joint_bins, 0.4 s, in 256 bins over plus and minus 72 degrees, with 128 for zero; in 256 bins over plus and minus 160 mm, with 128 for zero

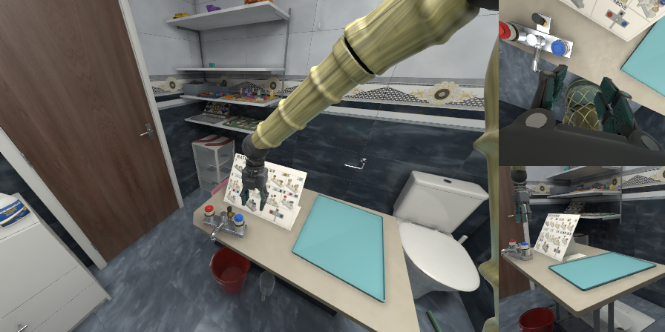R joints 150 6 30 115 -29 -43 67, 625 -20 258, 1 1 -100, -37 -93 -1, 60. Torso joints 632. Base. Camera 140 -1 704, 86 0 -51, 0 -100 0

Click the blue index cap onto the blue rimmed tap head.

129 128 128 129 128 128 128 136 128 128 128 128
